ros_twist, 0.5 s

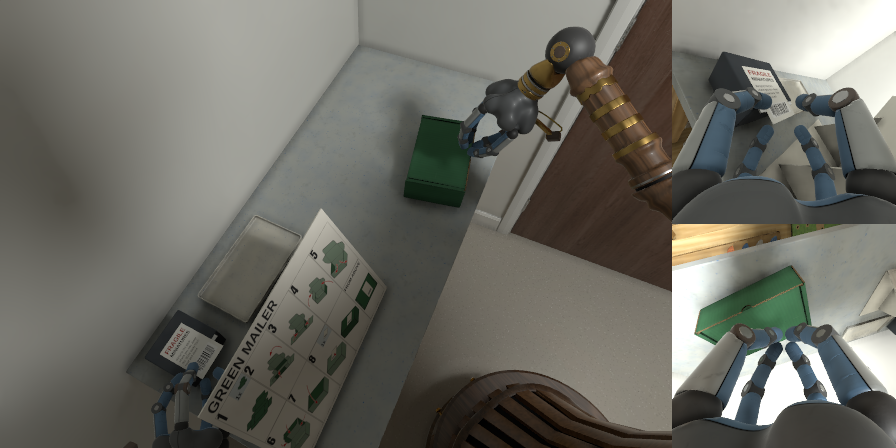R 676 -223 171, 27 37 -89, 41 79 45, 13, tips 0 -16 179, 17 0 179, 0 16 179, -16 0 179. L 621 569 99, 85 -47 -22, 19 -10 98, 54, tips 0 36 179, 37 0 179, 0 -37 179, -37 0 179. Base. Camera 293 396 972, 44 -25 -86, -59 -80 -7

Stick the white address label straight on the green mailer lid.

right_twist: {linear: {x: -0.001, y: 0.000, z: 0.001}, angular: {x: 0.00, y: 0.00, z: 0.00}}
right_gripper: {position: 0.013}
right_thumb: {thumb_x: 0.000, thumb_y: 0.000, thumb_z: 0.000}
right_index: {index_x: 0.000, index_y: 0.000, index_z: 0.000}
right_middle: {middle_x: 0.000, middle_y: 0.000, middle_z: 0.000}
right_ring: {ring_x: 0.000, ring_y: 0.000, ring_z: 0.000}
left_twist: {linear: {x: 0.045, y: -0.029, z: -0.010}, angular: {x: 0.00, y: 0.01, z: 0.01}}
left_gripper: {position: 0.045}
left_thumb: {thumb_x: 0.000, thumb_y: -0.011, thumb_z: 0.000}
left_index: {index_x: -0.010, index_y: 0.000, index_z: 0.000}
left_middle: {middle_x: 0.000, middle_y: 0.010, middle_z: 0.000}
left_ring: {ring_x: 0.010, ring_y: 0.000, ring_z: 0.000}
cmd_vel: {linear: {x: 0.000, y: 0.000}, angular: {z: 0.000}}
